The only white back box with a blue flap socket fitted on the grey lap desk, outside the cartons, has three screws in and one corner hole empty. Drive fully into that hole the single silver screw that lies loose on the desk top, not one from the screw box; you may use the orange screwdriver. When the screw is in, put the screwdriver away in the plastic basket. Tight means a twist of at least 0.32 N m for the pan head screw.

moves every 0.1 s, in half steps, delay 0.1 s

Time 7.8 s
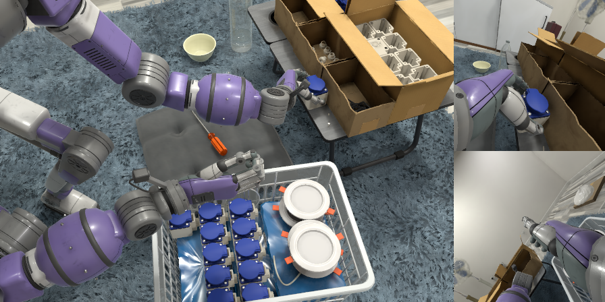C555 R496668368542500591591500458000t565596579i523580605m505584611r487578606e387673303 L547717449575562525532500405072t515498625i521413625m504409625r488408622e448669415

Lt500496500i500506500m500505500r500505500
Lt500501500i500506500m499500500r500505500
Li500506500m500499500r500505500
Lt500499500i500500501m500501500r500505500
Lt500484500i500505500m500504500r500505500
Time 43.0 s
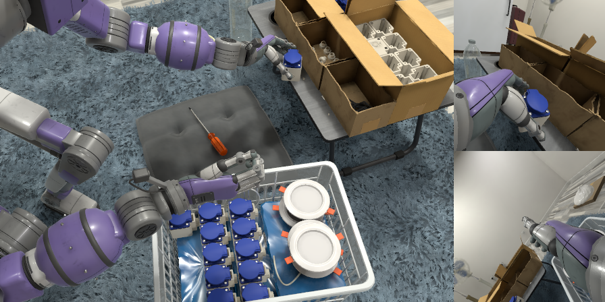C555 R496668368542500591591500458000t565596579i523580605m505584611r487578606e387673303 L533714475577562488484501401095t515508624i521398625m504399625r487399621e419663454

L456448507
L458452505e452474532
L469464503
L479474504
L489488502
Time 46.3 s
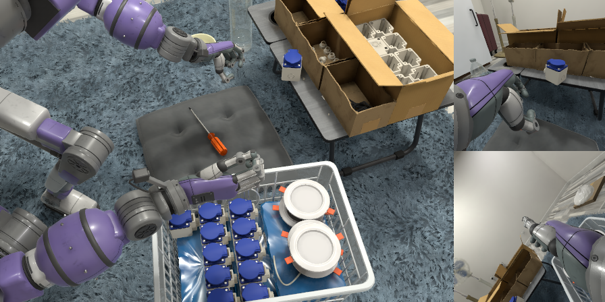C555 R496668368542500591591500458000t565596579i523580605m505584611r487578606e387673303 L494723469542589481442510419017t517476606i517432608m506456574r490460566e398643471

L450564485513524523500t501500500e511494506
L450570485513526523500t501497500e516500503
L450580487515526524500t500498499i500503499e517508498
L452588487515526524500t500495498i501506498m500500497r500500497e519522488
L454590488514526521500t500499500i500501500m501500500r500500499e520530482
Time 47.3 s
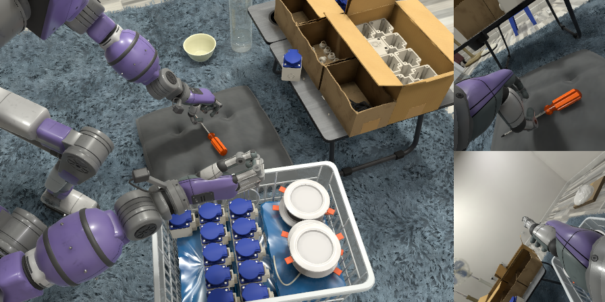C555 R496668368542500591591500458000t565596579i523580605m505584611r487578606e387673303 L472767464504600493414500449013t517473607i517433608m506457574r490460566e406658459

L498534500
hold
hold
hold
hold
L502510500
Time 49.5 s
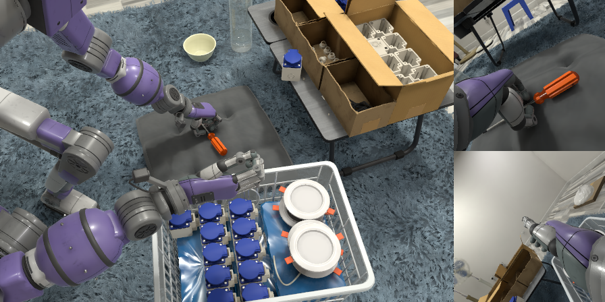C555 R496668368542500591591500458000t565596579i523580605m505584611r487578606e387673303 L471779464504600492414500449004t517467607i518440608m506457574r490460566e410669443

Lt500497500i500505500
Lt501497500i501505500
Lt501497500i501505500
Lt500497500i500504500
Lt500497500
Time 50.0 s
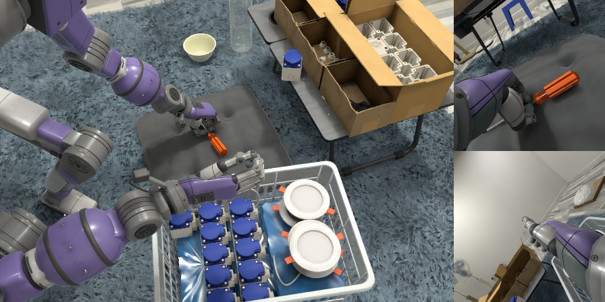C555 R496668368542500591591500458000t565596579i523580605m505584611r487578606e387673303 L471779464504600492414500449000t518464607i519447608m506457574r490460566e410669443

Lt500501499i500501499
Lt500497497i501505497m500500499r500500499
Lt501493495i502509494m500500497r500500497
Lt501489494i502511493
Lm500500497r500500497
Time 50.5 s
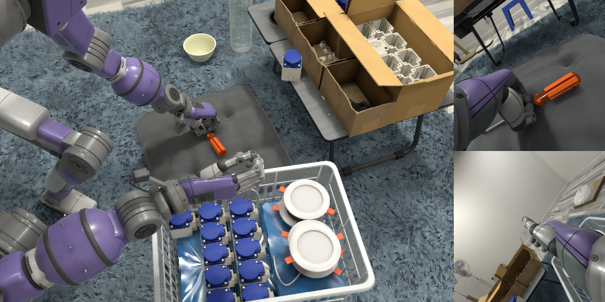C555 R496668368542500591591500458000t565596579i523580605m505584611r487578606e387673303 L471779464504600492414500449000t518464606i519448608m506457572r490460564e410669443

Lt501487493i502511493m500500497r500500497
Lm500500497r500500497
Lm500500497r500500497
Lm500500497r500500497
Le497506487
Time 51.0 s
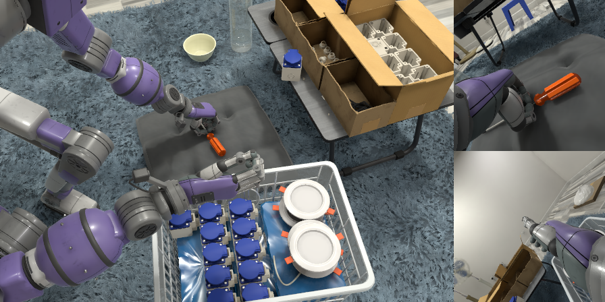C555 R496668368542500591591500458000t565596579i523580605m505584611r487578606e387673303 L471779464504600492414500449000t518464607i519448608m506457568r490459560e410669443

Lm500500497r500499497
hold
L502500500e498506489
Lm500499498r500499499
hold
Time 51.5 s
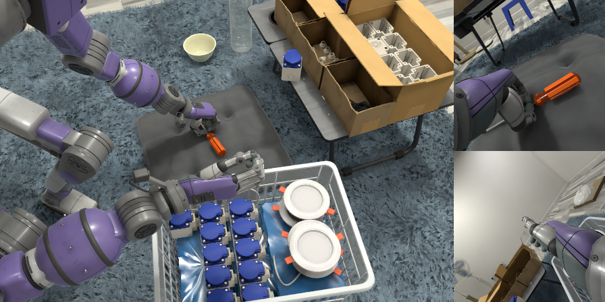C555 R496668368542500591591500458000t565596579i523580605m505584611r487578606e387673303 L471779464504600492414499449000t518464607i519448608m506456564r490458556e409671440

hold
hold
L500482500e473498500
L500460500e450490514
L500432498499500496500e428474531
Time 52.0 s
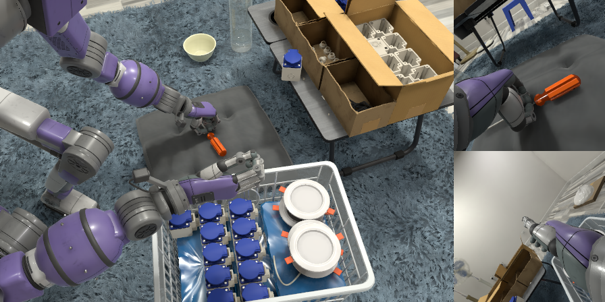C555 R496668368542500591591500458000t565596579i523580605m505584611r487578606e387673303 L472776464504600493414500449000t518463607i519448608m506456563r490458556e405670441

L499414494495498493500e422464540
L499402494492498488500
L502392492489498485500
L504390493487498483500
L506390491488496481500
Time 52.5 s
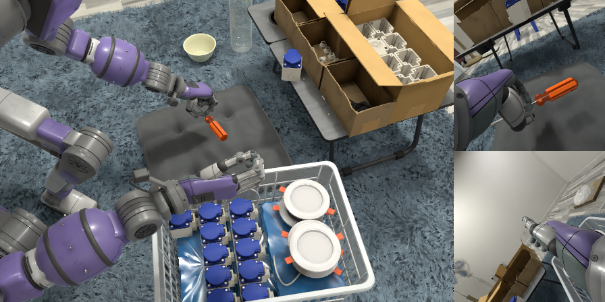C555 R496668368542500591591500458000t565596579i523580605m505584611r487578606e387673303 L472750462514598486415505447000t518463607i519448608m506456563r490458556e386658451

L513392488486496479500
L519396486485496476500
L528400484482494471500
L533406481480494469500
L539418480479494467500
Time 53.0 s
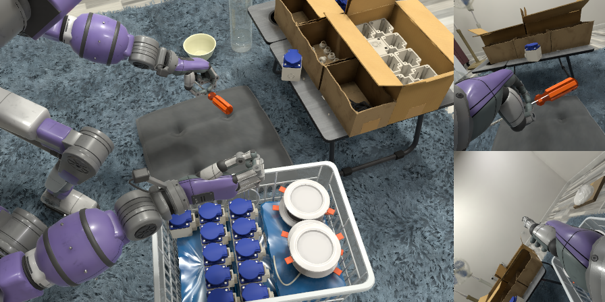C555 R496668368542500591591500458000t565596579i523580605m505584611r487578606e387673303 L478723457537589474420515442000t518463607i519448608m506456563r490458556e375650454

L541428480479494467500
L543434481481494467500
L544436479480494469500
L546438477480494469500
L546440477479494467500
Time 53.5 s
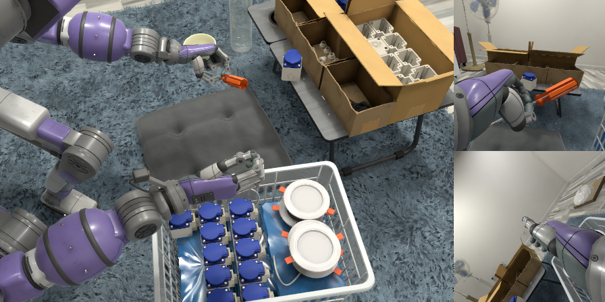C555 R496668368542500591591500458000t565596579i523580605m505584611r487578606e387673303 L491704451561569461430525433000t518463607i519448608m506456563r490458556e374654448

L545438479479492467500
L544440479480492469500
L546438477480494469500
L548442478480494469500
L554450479481494467500
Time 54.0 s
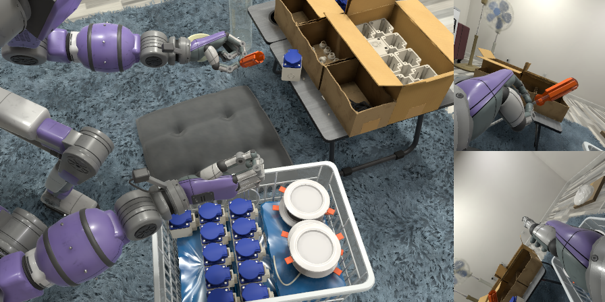C555 R496668368542500591591500458000t565596579i523580605m505584611r487578606e387673303 L504686445580540455442530424000t518463607i519448608m506456563r490458556e379662439

L564460479481494467500
L578476482480494469500
L589492485480494469500
L601512489482494471500
L604526494483494474500e624526468
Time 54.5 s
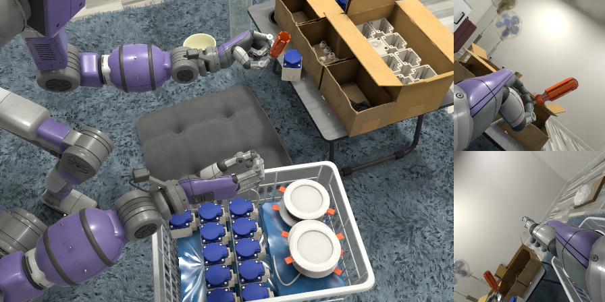C555 R496668368542500591591500458000t565596579i523580605m505584611r487578606e387673303 L525680441589507455455530416000t518463607i519448608m506456563r490458556e401673429

L601532496484494478500
L593530496488496481500
L572526499491496486500
L545518500493496492500
L522510501497498497500
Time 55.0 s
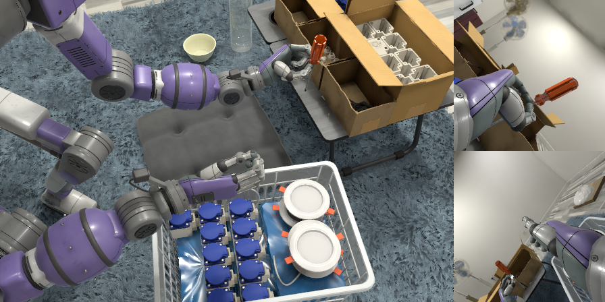C555 R496668368542500591591500458000t565596579i523580605m505584611r487578606e387673303 L547686440590487459463528411000t518463607i519448608m506456563r490458556e429674424

hold
hold
hold
L505504495505504503500
L513510488511506505500
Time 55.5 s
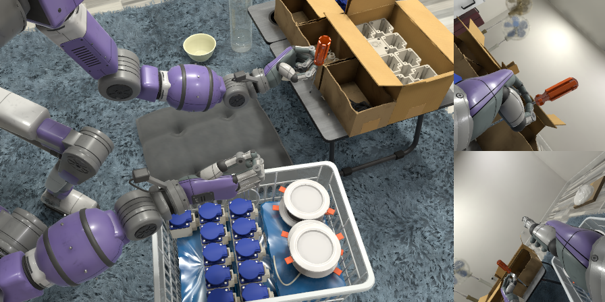C555 R496668368542500591591500458000t565596579i523580605m505584611r487578606e387673303 L548687439590488458462528412000t518463607i519448608m506456563r490458556e431673425

L518514483517510506500
L521516480521514507500
L521516480521514507500
L521518478523514507500
L521520480523514509500
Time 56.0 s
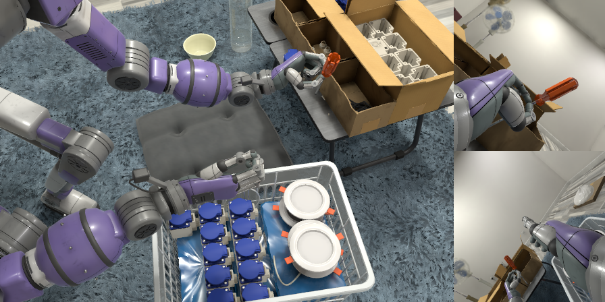C555 R496668368542500591591500458000t565596579i523580605m505584611r487578606e387673303 L553692434585501447451541423000t518463607i519448608m506456563r490458556e437670430

L520520482523514507500t501489493i502512491m500499500r500499500
L516518483519512506500
L511514486515510505500
L506508493
hold
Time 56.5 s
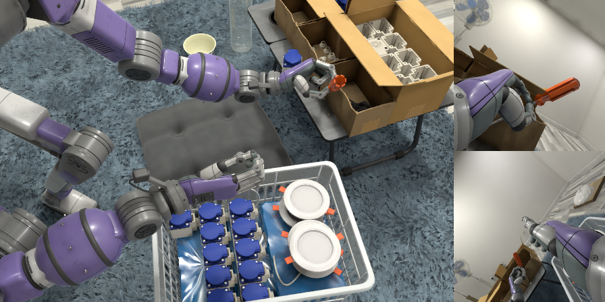C555 R496668368542500591591500458000t565596579i523580605m505584611r487578606e387673303 L556697430579514441443549435000t518463607i520448608m506455563r490457556e443667432

hold
hold
L502502502
L503504503
L504506501
L502506500
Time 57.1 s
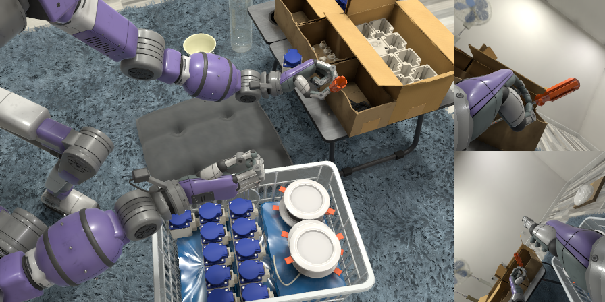C555 R496668368542500591591500458000t565596579i523580605m505584611r487578606e387673303 L557697430579514441443549435000t518463607i520448608m506455563r490457556e445666432

L500504500
L500504500
hold
hold
L500500500
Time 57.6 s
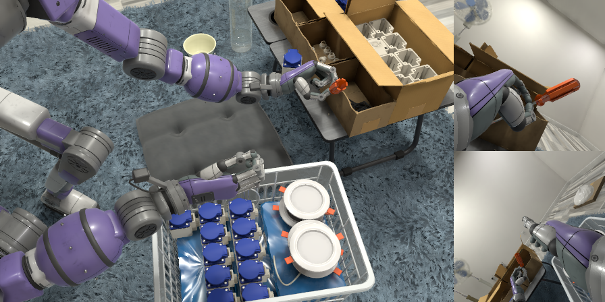C555 R496668368542500591591500458000t565596579i523580605m505584611r487578606e387673303 L557698430579514441443549435000t518463607i520448608m506455563r490457556e446666432

hold
hold
L500502498
hold
L500504498
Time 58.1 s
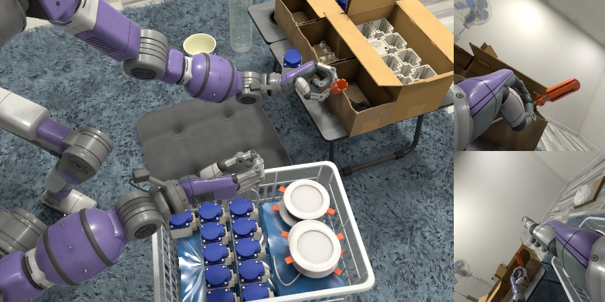C555 R496668368542500591591500458000t565596579i523580605m505584611r487578606e387673303 L557699430579514441443549435000t518463607i520448608m506455563r490457556e446666431

L498504498
hold
L497500497
hold
L494500499
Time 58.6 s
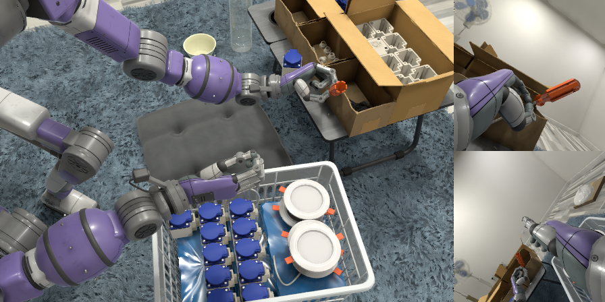C555 R496668368542500591591500458000t565596579i523580605m505584611r487578606e387673303 L557699429579514441443549435000t518463606i520448608m506455563r490457556e446666431

L494500499
hold
L498498498
hold
L500500500
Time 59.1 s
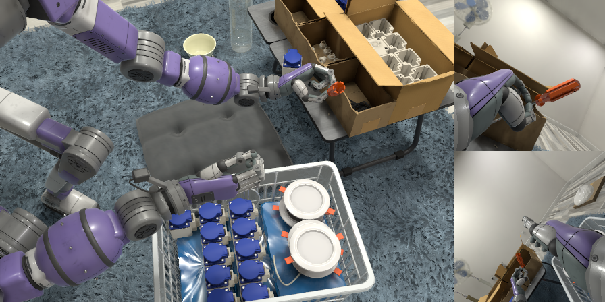C555 R496668368542500591591500458000t565596579i523580605m505584611r487578606e387673303 L556699429579514441443549435000t518463606i520448608m506455563r490457556e444667431

hold
hold
L498500500
L498502502t502489494i502512491
L496502501
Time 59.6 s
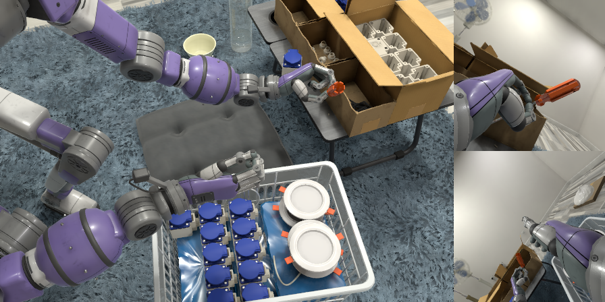C555 R496668368542500591591500458000t565596579i523580605m505584611r487578606e387673303 L555699429579514441443549435000t518463606i520448608m506455563r490457556e444667431

L494500499
L492500498
L495500497
L495500497
L493500496
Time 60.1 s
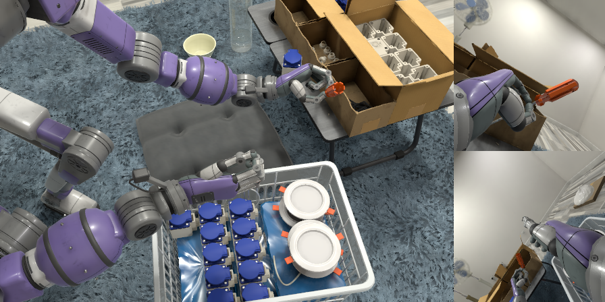C555 R496668368542500591591500458000t565596579i523580605m505584611r487578606e387673303 L554699428579514441443549435000t518463606i519448608m506455563r490457556e442668432

hold
L496500499
hold
L498500500
hold
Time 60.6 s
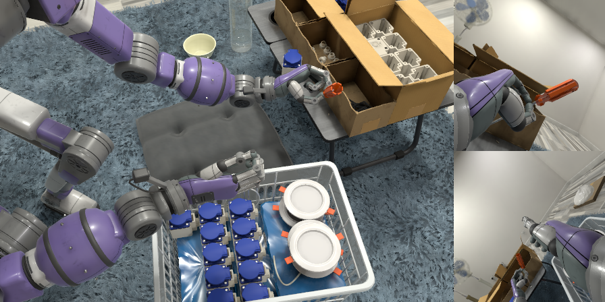C555 R496668368542500591591500458000t565596579i523580605m505584611r487578606e387673303 L553699428579514441443549435000t518463606i519448608m506455563r490457556e441668432

hold
hold
L498500500
L496500499
L494500499
L495500497
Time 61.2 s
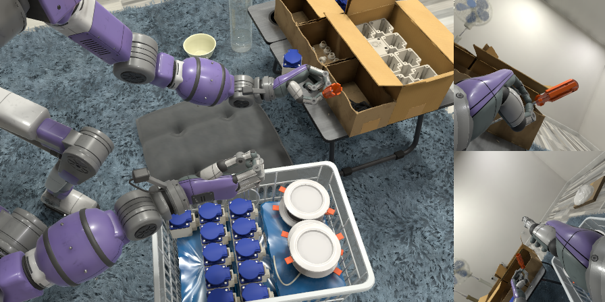C555 R496668368542500591591500458000t565596579i523580605m505584611r487578606e387673303 L552699428579514441443549435000t518463606i519448608m506455563r490457556e440669432

hold
hold
L502498500
L504496499
L505490495
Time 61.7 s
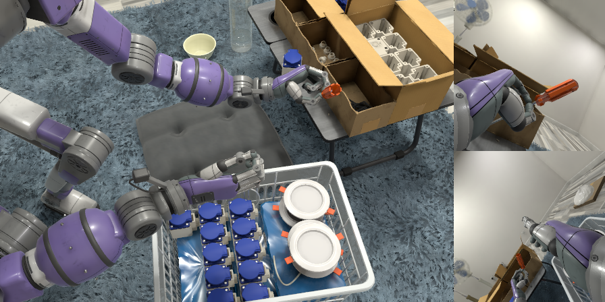C555 R496668368542500591591500458000t565596579i523580605m505584611r487578606e387673303 L552699427579514441443549435000t518463607i519448608m506455563r490457556e439669432

L504488493
L496490491
L488496489
L484500490
L485504493
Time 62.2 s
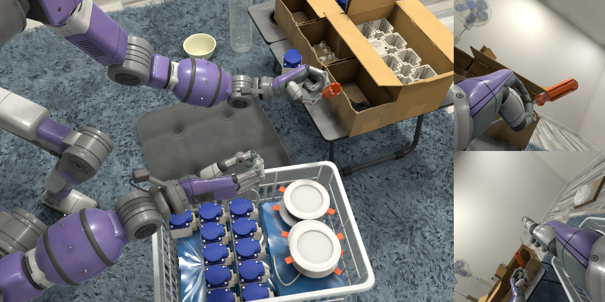C555 R496668368542500591591500458000t565596579i523580605m505584611r487578606e387673303 L551697425579514441443549435000t518463607i519448608m506455563r490457556e436670431

L491504496
hold
hold
hold
L504502501
L505504503
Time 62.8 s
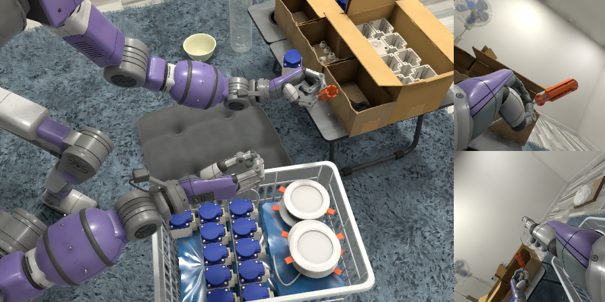C555 R496668368542500591591500458000t565596579i523580605m505584611r487578606e387673303 L549698425579514441443549435000t518463607i519448608m506455563r490457556e435671431

L505504503
L506504501
L506502501
L506502501
L505500503
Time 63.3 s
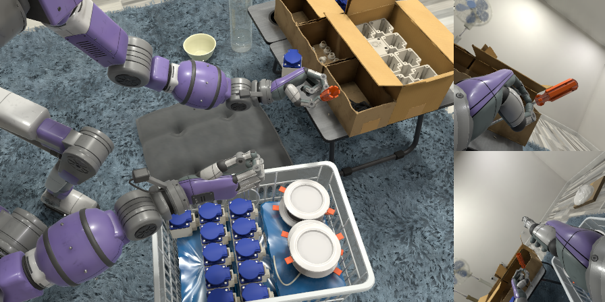C555 R496668368542500591591500458000t565596579i523580605m505584611r487578606e387673303 L551699425579514441443549435000t518463607i519448608m506455563r490457556e438670431

L505500503
L505500503
L506498501
L505498503
L503500505
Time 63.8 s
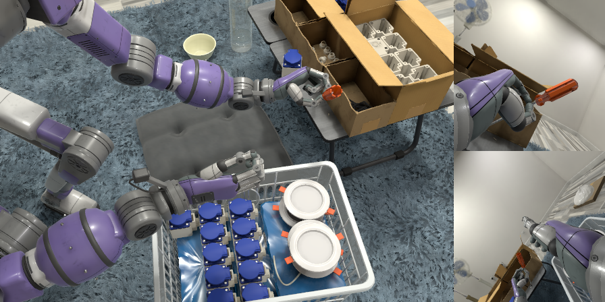C555 R496668368542500591591500458000t565596579i523580605m505584611r487578606e387673303 L552699426579514441443549435000t518463607i519448608m506455563r490457556e440669431

L503500503
L503500503
hold
hold
hold
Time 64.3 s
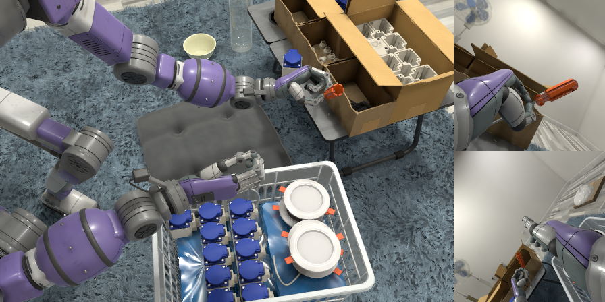C555 R496668368542500591591500458000t565596579i523580605m505584611r487578606e387673303 L553699426579514441443549435000t518463607i519448608m506455563r490457556e440669431

L498496498
L499492496
L500490500
L501490506
L501492515
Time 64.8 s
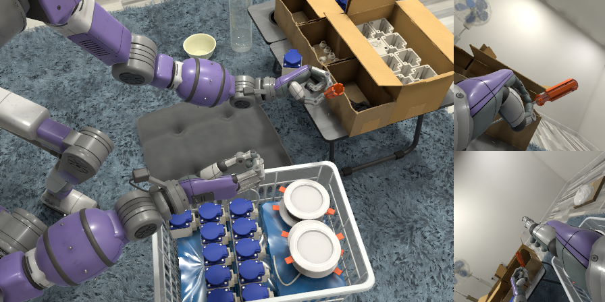C555 R496668368542500591591500458000t565596579i523580605m505584611r487578606e387673303 L553697426579514441443549435000t518463607i519448608m506455563r490457556e439669432

L502496519
L502502517
L501506513
hold
hold
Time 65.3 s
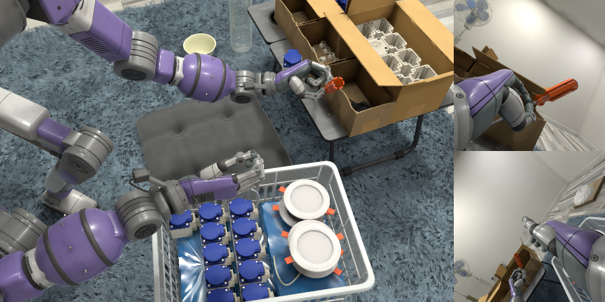C555 R496668368542500591591500458000t565596579i523580605m505584611r487578606e387673303 L554698430579514441443549435000t518463607i519448608m506455563r490457556e441668433

hold
L500504500
L500508500
L498508500
L498504500
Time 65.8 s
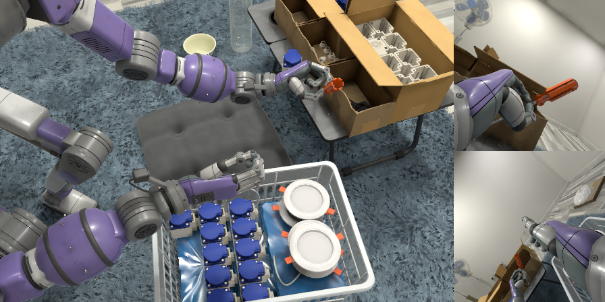C555 R496668368542500591591500458000t565596579i523580605m505584611r487578606e387673303 L553699430579514441443549435000t518463607i519448608m506455563r490457556e441668433

L498502498
L497500497
L495500497
L495500497
L495500495
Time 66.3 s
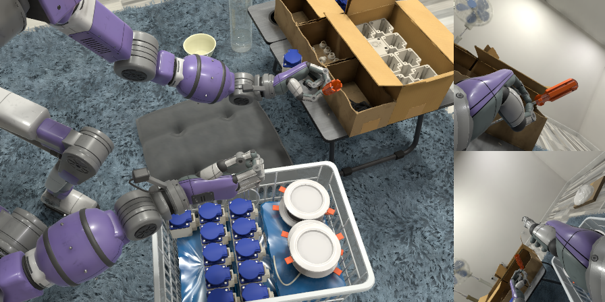C555 R496668368542500591591500458000t565596579i523580605m505584611r487578606e387673303 L552699429579514441443549435000t518463607i519448608m506455563r490457556e440668433

L495500497
L495500497
L497500495
L497500495
L497500495
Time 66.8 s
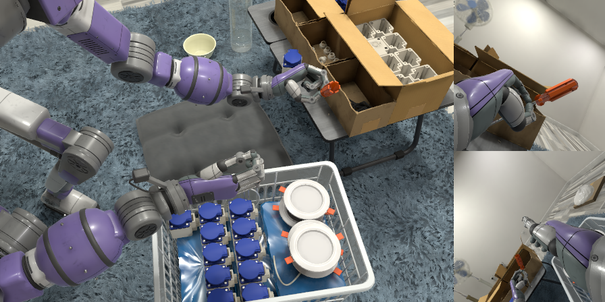C555 R496668368542500591591500458000t565596579i523580605m505584611r487578606e387673303 L551699428579514441443549435000t518463607i519448608m506455563r490457556e438669432

hold
hold
hold
L498500500
L497500497
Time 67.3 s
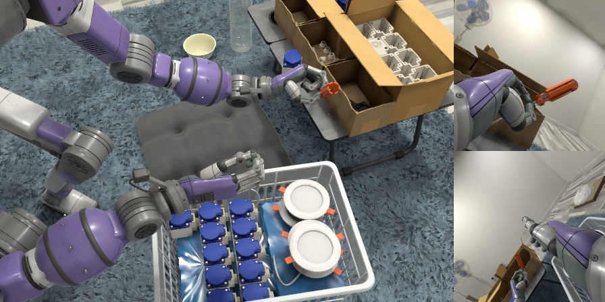C555 R496668368542500591591500458000t565596579i523580605m505584611r487578606e387673303 L551699428579514441443549435000t518463607i519448608m506455563r490457556e438669432

L497500497
L497500495
L497500495
L497500495
hold
